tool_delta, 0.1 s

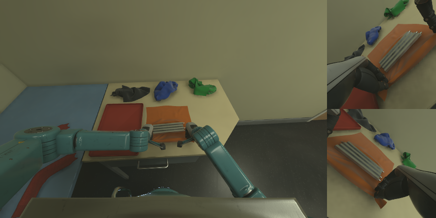R 131 590 278, 0 100 -4, 0 4 100, 0, tips 16 40 126, 22 50 126, 6 48 126. L -72 594 270, -1 100 -5, 0 -5 -100, 0, tips 15 -40 125, 21 -51 126, 3 -48 126. Base. Head 0 52. Camera 1428, 0 78 62, 100 0 0

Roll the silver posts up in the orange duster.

R500506491503500500500t502532486i497479490m499491495 L500495492497500500501t503471487i498519491m502508495 B500500500 E500500
